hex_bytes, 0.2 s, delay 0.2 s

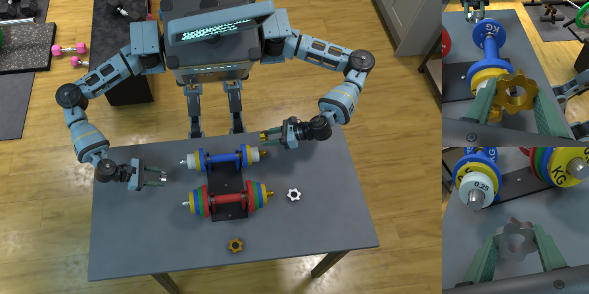R -259 1275 585, 89 44 7, 5 4 -100, 45. L 139 1201 711, -90 43 7, 16 18 97, 45. Base. Camera 2151, -2 87 49, 100 2 0

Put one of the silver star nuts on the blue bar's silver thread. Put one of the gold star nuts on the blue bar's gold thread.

85874686E82A98B7D2AE271D7C57918C7960739ADA800800800
